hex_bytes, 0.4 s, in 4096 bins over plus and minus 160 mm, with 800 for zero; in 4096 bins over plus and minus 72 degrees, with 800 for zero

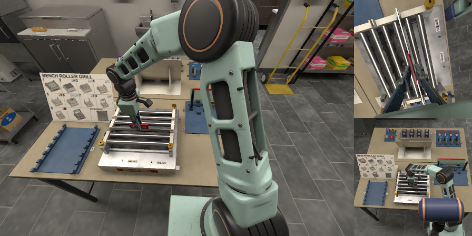R -185 538 412, 0 100 0, -5 0 -100, 16. Base. Head 3 50. Camera 716, 0 76 65, 100 0 0

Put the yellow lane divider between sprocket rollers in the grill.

8D3760515800800800E23800800800800800
